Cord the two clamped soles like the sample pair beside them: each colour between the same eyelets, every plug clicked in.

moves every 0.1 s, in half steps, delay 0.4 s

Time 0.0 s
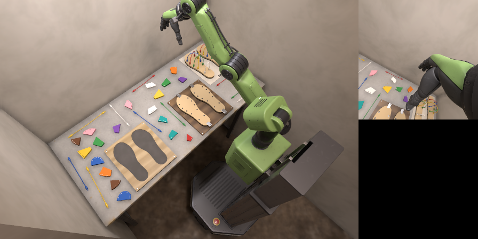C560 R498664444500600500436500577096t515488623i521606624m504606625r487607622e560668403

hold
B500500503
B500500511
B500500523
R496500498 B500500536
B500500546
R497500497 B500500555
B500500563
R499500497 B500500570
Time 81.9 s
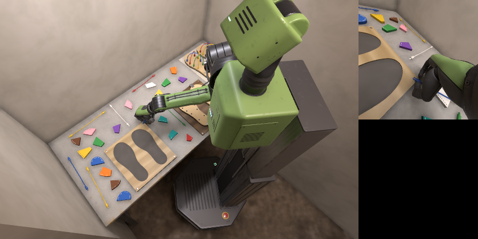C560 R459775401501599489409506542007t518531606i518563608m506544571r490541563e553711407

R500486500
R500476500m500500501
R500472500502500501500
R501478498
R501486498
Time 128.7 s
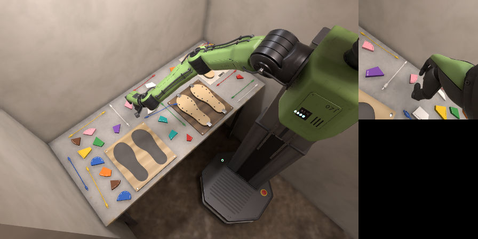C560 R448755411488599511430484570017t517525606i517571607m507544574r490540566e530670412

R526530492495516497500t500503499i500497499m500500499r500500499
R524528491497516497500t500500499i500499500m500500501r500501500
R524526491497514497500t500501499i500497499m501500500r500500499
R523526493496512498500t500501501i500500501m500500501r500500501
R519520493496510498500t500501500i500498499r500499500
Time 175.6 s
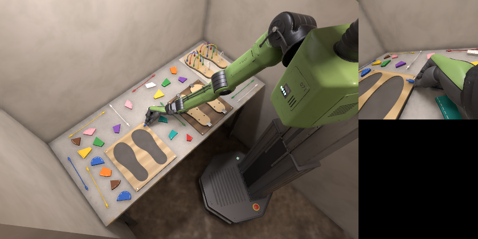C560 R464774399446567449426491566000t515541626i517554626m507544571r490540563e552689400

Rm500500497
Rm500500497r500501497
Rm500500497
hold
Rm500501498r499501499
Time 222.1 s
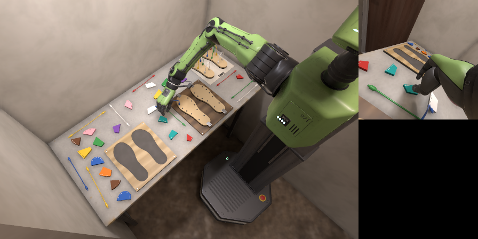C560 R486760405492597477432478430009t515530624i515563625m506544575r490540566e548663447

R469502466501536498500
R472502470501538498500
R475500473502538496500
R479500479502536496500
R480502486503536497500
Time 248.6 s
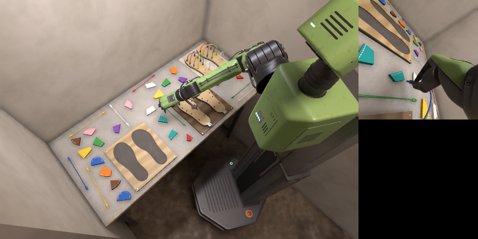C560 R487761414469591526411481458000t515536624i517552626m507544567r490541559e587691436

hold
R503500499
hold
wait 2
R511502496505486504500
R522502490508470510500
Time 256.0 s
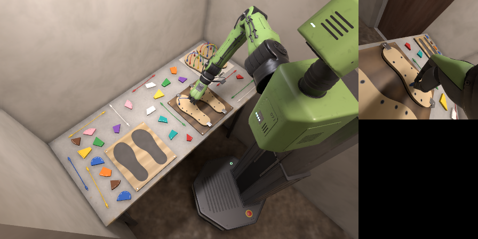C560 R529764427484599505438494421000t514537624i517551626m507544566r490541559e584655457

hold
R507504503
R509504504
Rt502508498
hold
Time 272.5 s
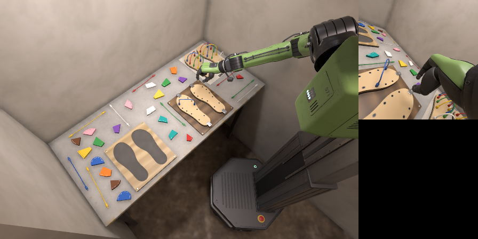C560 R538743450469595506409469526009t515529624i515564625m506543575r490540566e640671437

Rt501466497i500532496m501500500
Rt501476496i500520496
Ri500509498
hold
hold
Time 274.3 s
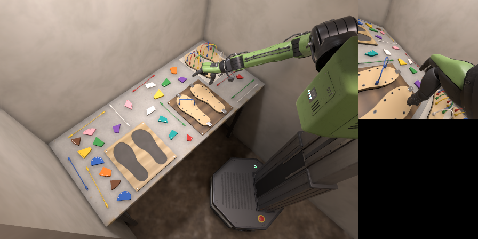C560 R540745452471596505409471531051t515503624i515595626m507543574r490540566e640672437

R527528519495516491500t500511497i501490491
R528528520495516491500t501511499i501490496
R529530518495516491500t501509499i501491499
R532530517495516491500t500499500i500499499
R532530517494516493500t500497499i501498499m500500498r500500498
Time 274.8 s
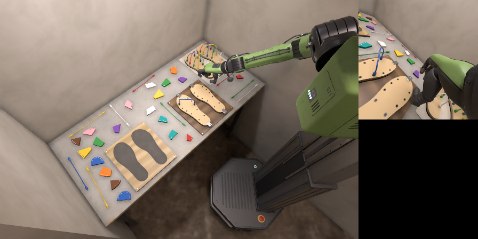C560 R546752456479598505412479543024t517520607i516577609m507543574r490540566e641673435

R534530516494516493500t500498500i501495500m500501500r501500500
R534530516495518491500t500502500i500495501
R534528513495516491500t500504500i500496500r500500501
R532528512497516492500t500501500i500499500
R533526511497514492500t500502499i500497499m500500499r499500499
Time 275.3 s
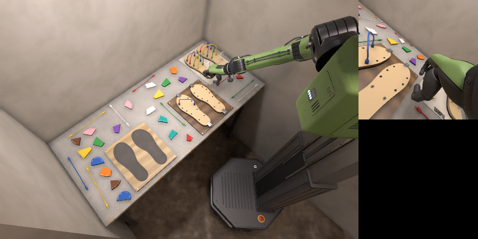C560 R555760461486599502419487557017t517524606i517569607m507543573r490540565e641674434

R531522510496514494500t500501500i500499500m499500500r500500501
R527518508498512495500i500498500r501500500
R522514506498508495500t501503499i501496499m500500498r500500498
R516510503499506497500t501501500i500501500m500500501r499500500
R512508503499506497500m500500501r500500501
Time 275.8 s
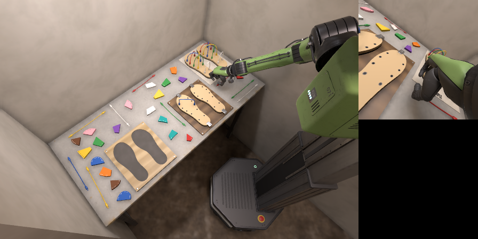C560 R564767464494600500427495568011t517528606i518564607m506544574r490540566e642675432

R508506502
R504504500501502498500
R504502500
R502502501500502500500
hold
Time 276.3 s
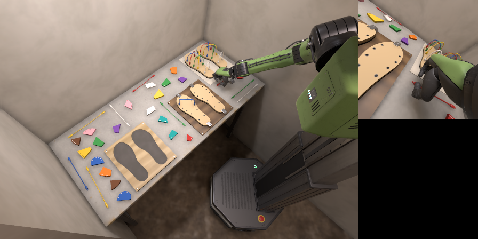C560 R568770465496600499431498573010t518530606i518565607m506544574r490540566e642676431

R500500500
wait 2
R499510506
R499520513
R499528513500502500500
R498530510
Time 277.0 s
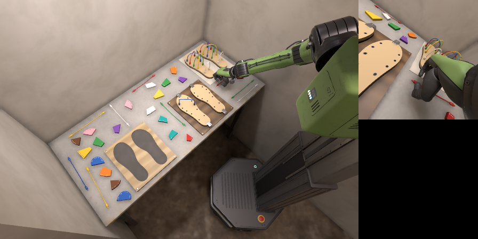C560 R569771466497600499432499573010t518530606i518565608m506544574r490540566e642676431

R497526507
R497520503
R497514501
R500510500
R500506500
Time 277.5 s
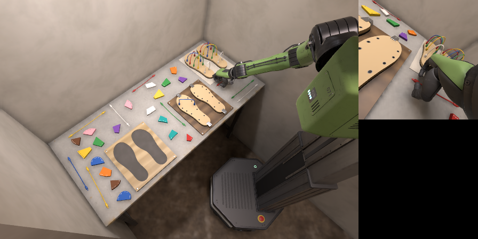C560 R569777468497600499433498574010t518530606i518565608m506544574r490540566e637680428

hold
hold
R500500500
hold
hold
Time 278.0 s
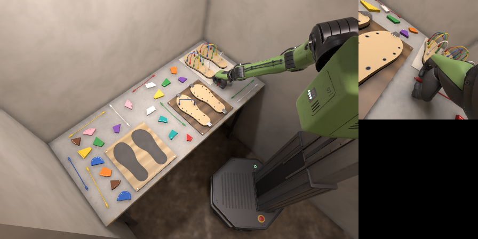C560 R568780468497600499433498574010t518530606i518565608m506544574r490540566e634682426

hold
R500502500
hold
R500504500
Rt499504501i500496501
R500504500
Ri500495501
Rt500503500i500495500
Ri501495500
R502504501i501495500
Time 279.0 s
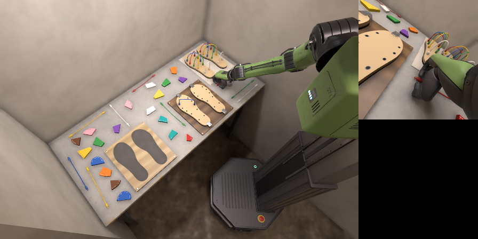C560 R568780468497600499433498574006t517532606i518563608m506544574r490540566e634682426

Rt500502500i500495500
Rt501498500i499500500
Rt501501499i500499499m500500498r500500498
Rt501502498i501498498m500500497r500500497
Rt500503499m500500497
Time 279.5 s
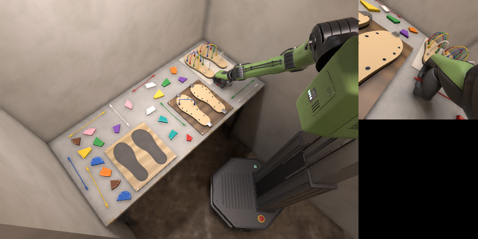C560 R568780468496600499433498574001t517535606i519557608m506544574r490540566e634682426

Rt500503499i500497499m500500497r500500497
R501504498m500500497r500500497
Rm500500497
Rm500500497r500500497
Rm500500497r500500497
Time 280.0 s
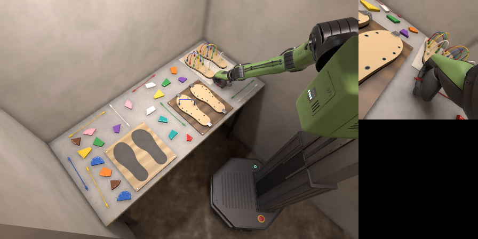C560 R568780468497600499433498574000t518535605i519556607m506544571r490540563e634682426

hold
Rm500500497r499501498
hold
hold
R500498500
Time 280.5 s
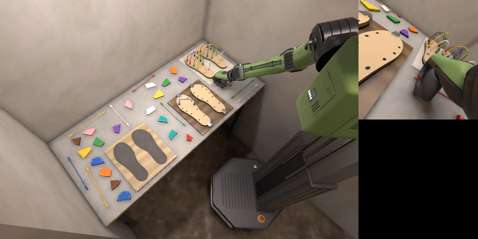C560 R568780468497600499433498574000t517535605i519556607m506544566r490541558e634682426

R499490497499500502500
R491478491497502507500
R482470483494502513500
R466472469493500510500
R456476457
R455482459499498497500
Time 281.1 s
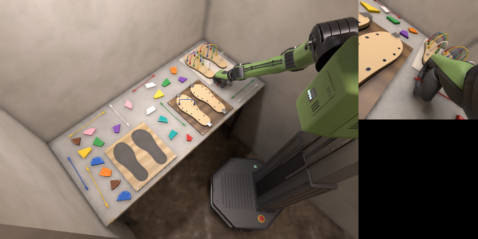C560 R567778468494600498433498574000t517535605i519556607m506544564r490541558e636681427

R465486471503498493500
R481494480502498490500
R490502489503498488500
hold
R499504497r500501500
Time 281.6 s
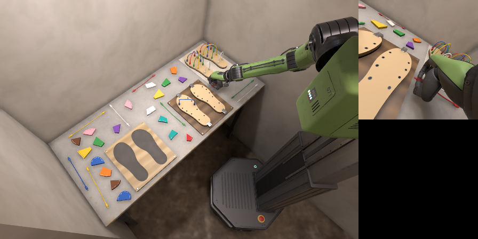C560 R558772459493600496433498574000t517535605i519556607m506544564r490541558e636682426

Rt500501500i500499500
Rt500499500i500501500r500499500
R500500500t500498500i500502500r500499500
Rt500496500i500504500
Rt500496500
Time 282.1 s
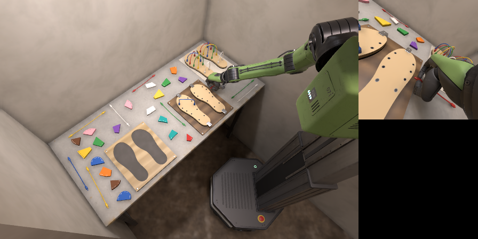C560 R556773457498600498432500573000t517535606i519556607m506544564r490542558e634683424

Rt500498500i499504500m500500503r500500502
Rm500500506r500499505
Rm500500506r500499506
Ri500501500m500500506r500500506
Rt500500501m500499504
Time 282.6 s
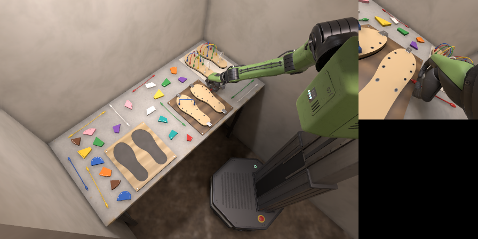C560 R556773457498600498432500573007t517531606i518561607m506544565r490541558e634683424

Rm500500502
Rm500500502
R500498500
R500492500501500498500
R500486500
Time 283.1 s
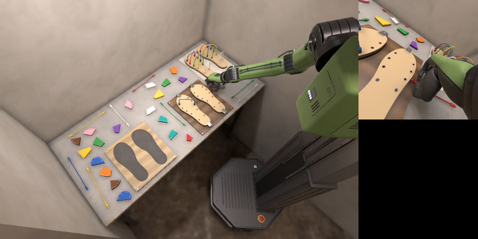C560 R556773457498600498432500573007t517531607i518563607m506543573r490541565e634683424

R500478500502500501500
R500474500
R500476500
R501484498
R501492498
hold
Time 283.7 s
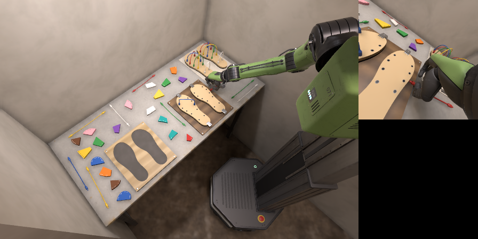C560 R556768458498600499432499573007t517531607i518563607m506543574r490541565e636681426

R500500500500500500500
hold
Ri500500501
Rt501497504i499504506
Rt501486513i497517515
Rt501470517i497532516
Rt500463512i498536509
Rt499471504
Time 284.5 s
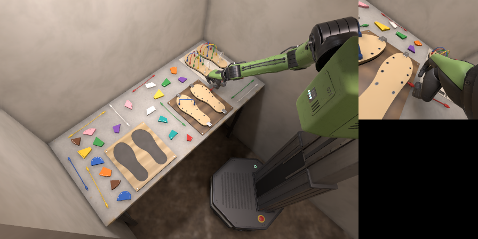C560 R557766457497600499432499574008t517530607i518564609m506543574r490541565e637680427

Rt497485499i501511498
Rt497494499
hold
hold
hold
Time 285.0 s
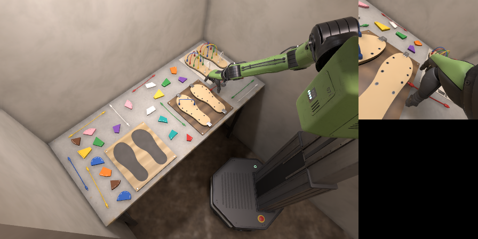C560 R557766457497600499432499574069t517490624i515604624m506543574r490541565e637680427

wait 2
R492488503499500506500t500506502i500494501
R486476507499498513500t500512502i500488501
R480464510498498519500t500511501i500489500
R475458515494498523500t500511500
R468452521493496525500t500509499i500492499
R463450523493496525500t500511500i500488500
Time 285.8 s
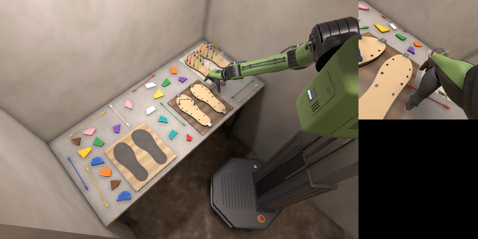C560 R555764458493600499432496573062t515493624i515597626m506543574r490541565e638679429

R460450525492496527500t500512500i500487500
R457450526492496527500t500512500i500488500
R458454529491496524500t500510500i500488500
R459456527492498523500t500509500i500488500
R465464523493498519500t500509500i500493500
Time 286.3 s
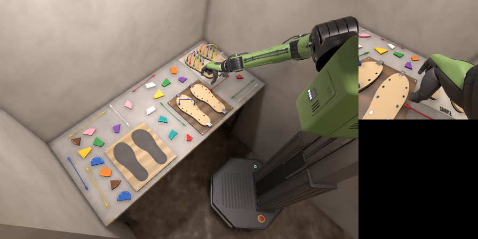C560 R545751463471595492432485572037t515510625i515580625m506543574r490541565e639672437

R472474518495498515500t500510500i500495500
R479482512497498512500t500501499i500497499
R486488507t500505498i500491498m500500497r500500498
R494494504499500502500t500500499i500499500m500501500r501500501
R497498501t500505500i500497500m500500499r501500500
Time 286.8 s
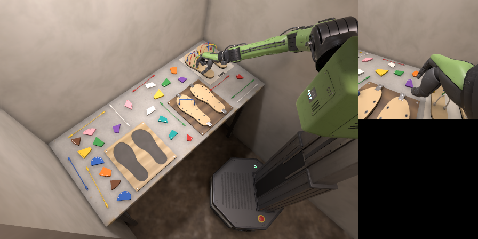C560 R535741469454587484433477571015t515525625i515566625m506543574r490541565e635668442

Rt500506500i500498500m500500497r500500497
Rt500500501i500502500m500500501r500500501
Rt500499500i500501500r500500501 B500500501
Rt500499501i500504501m500500502 B500500511
Ri499502501m500500501r500500501 B500500528
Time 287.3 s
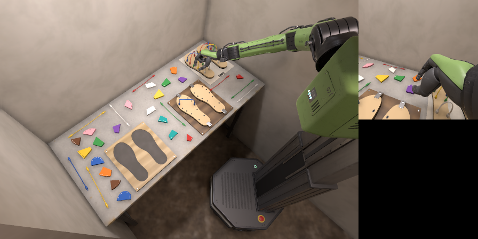C560 R533739470451586484434476571007t515530624i516561625m506544572r490541565e634668443

R497500497500500500500 B500500543
B500500547
B500500539
B500500520
R504500502
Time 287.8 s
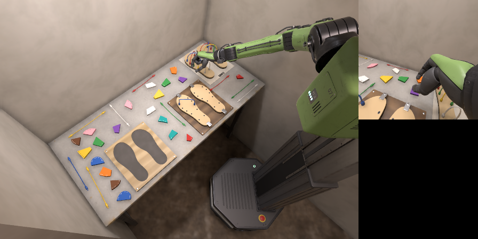C560 R524739463452586480429476566009t515530624i515564626m506544574r490541566e626668442

R505500504
hold
hold
hold
hold
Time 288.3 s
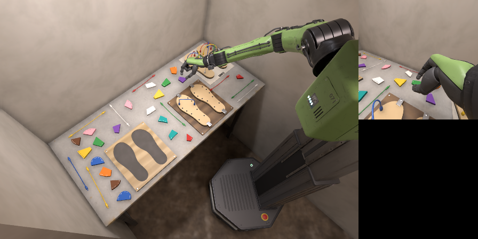C560 R515739455454586477425476561009t515530625i515564626m507544574r490541566e619668442

hold
hold
R500508500e500508500
R500522500e500522500
R498538499e499538497
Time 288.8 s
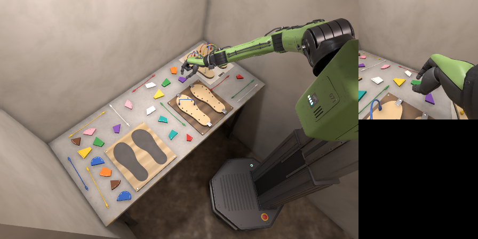C560 R516739455454586477425476561009t515530625i515564626m507544574r490541566e619668442

R498550499e498550495
R500556500e497554492
R500550500e498550495
R500544500e500544500
R500536500e502538505
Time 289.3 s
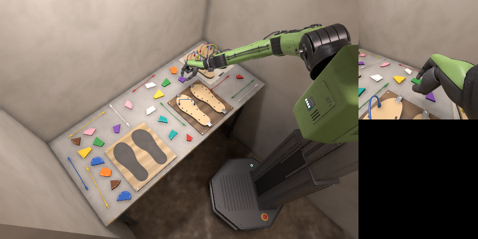C560 R516747455454586477425476561009t515530625i515564626m507544574r490541566e619675441

R500524500e502526510
hold
hold
hold
hold
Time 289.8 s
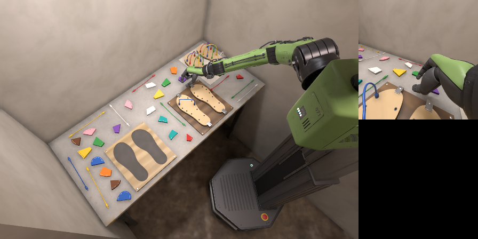C560 R516758455454586477425476561009t515530625i515564626m507544574r490541566e619686441

hold
R518502499492500498500
R539502501484500497500
R564504505478500494500
R580506508473498492500
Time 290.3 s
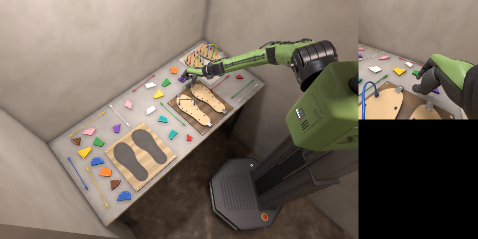C560 R516758455454586477425476561009t515530625i515564626m507544574r490541566e619687442

R588508510469496490500
R589508513467496489500
R591506518467496489500
R591506522469496490500
R589508528473500492500
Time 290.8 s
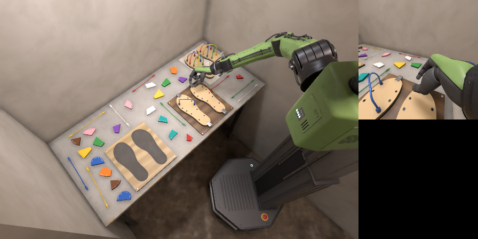C560 R532759456459581459423493564009t515530625i515564626m507544574r490541566e626676448

R586512529478502494500
R571522524485508500500
R552532517492510503500
R528532506497510505500
R513526501500508504500
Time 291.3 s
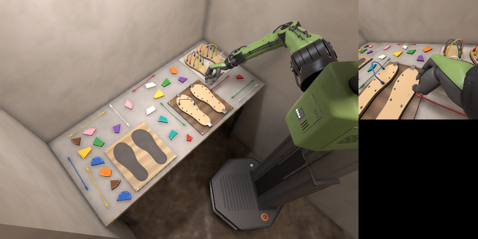C560 R556761462465571439423516562009t515530625i515564626m507544574r490541566e631669451

R503516499501504503500
R501508498502502501500
R498504499
hold
hold
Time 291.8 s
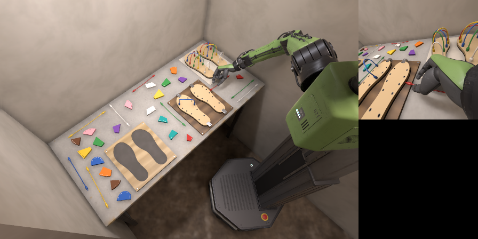C560 R564768464458567439427515567009t515530625i515564626m507544574r490541566e634677446

R501500498
R501502498t500501500i500498500
R494510495504502502500
R485518491506502505500
R483522485506504505500
R483522484505504504500
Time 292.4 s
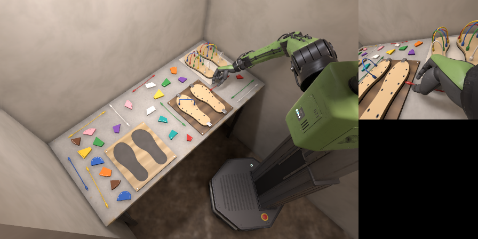C560 R564768464458568440428515567009t515530625i515564626m507544574r490541566e634677445

R487518485504504502500
R493512492
R495506496
hold
R499500497500500500500
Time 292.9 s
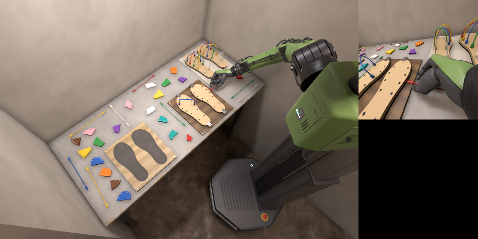C560 R560774460453569444429509570007t515531625i515562626m507544574r490541566e633683441

Rt500505500i501494500
R500500500
Rt500505500i501493500
Rt500505500i501493500
Rt500505500i501493499
Rt500505500i501493499
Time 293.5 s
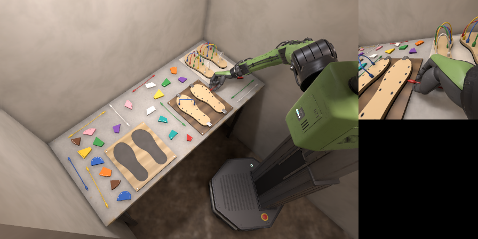C560 R559774460453569445430509571004t515533625i515560626m507544574r490541566e633684440

Rt500502499i501496499
Rt500508497i501490497m500500499r500500499
Rt500511496i502489496m500500497r500500497
hold
Rt500511497m500500497r500500497
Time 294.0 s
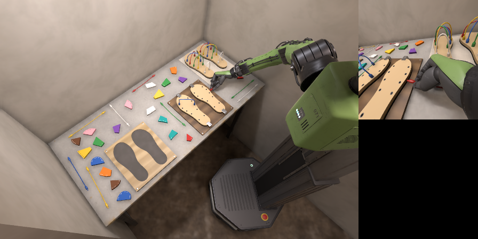C560 R559774460453569445430509571000t516538625i516554626m506544574r490541566e633684440

Rm500500497r500500497
Rt500508498i501490497m500500497
Ri501491497m500500497r500501498
hold
Rt500508498
